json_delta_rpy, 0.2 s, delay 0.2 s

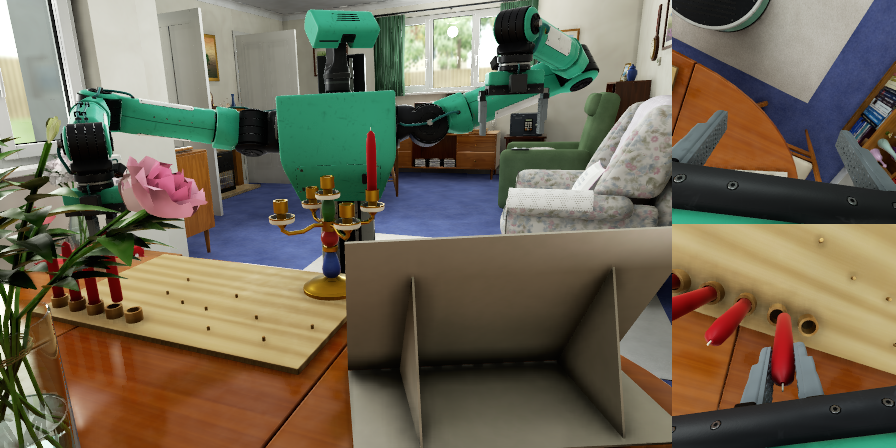R 591 -420 160, 0 0 -100, -20 98 0, 20. L 352 405 344, 0 0 -100, 0 100 0, 110. Base. Camera 1427 134 427, -96 -11 -26, -10 99 -5

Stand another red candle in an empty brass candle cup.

{"right": {"position": {"x": -2.2, "y": 40.6, "z": 18.5}, "grip": 0.08}}
